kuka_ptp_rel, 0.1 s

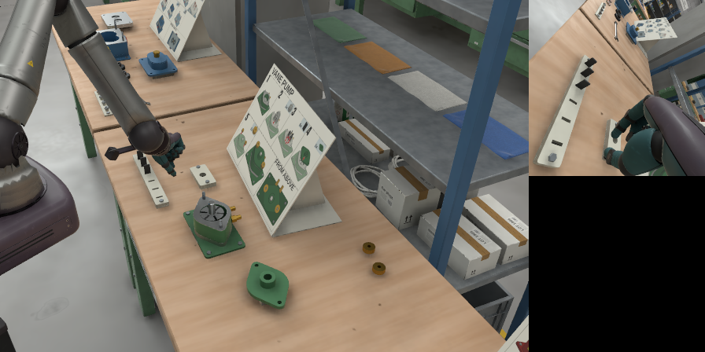R joints -34 62 -34 119 -39 -57 12, 507 93 95, 30 -10 -95, 61 78 11, 6, tips 15 32 125, 16 62 125, 6 43 74, -10 40 66, -22 39 59. Torso joints 806. Base. Camera -226 -866 927, 61 53 -59, 66 -75 1

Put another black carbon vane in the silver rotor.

PTP_REL {A1 -1.80, A2 0.36, A3 1.00, A4 -1.56, A5 0.41, A6 1.43, A7 -0.30}
